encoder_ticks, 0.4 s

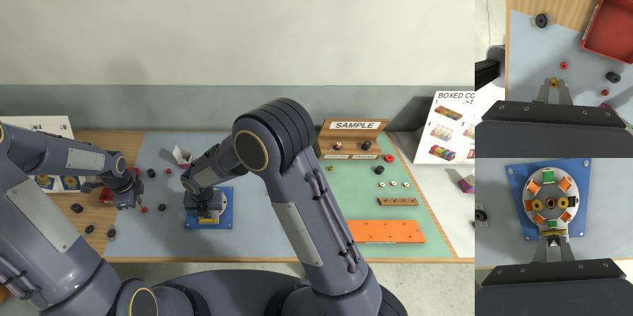R joints -47 63 -7 97 -15 35 56, 368 103 876, 0 0 -100, 0 -100 0, 23. L joints 15 30 -6 115 -31 32 106, 388 329 907, 0 0 -100, 98 18 0, 17. Torso joints 584. Base. Head 0 52. Camera 48 2 1590, 61 0 -79, 0 -100 0
1518,2764,1974,3149,1874,2449,2690,23,2222,2385,1979,3358,1695,2410,3252,17,584,0,0,2048,2049,2640

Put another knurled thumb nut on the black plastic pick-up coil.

1521,2789,1970,3145,1872,2425,2692,14,2222,2385,1979,3358,1695,2410,3252,8,584,0,0,2048,2048,2640
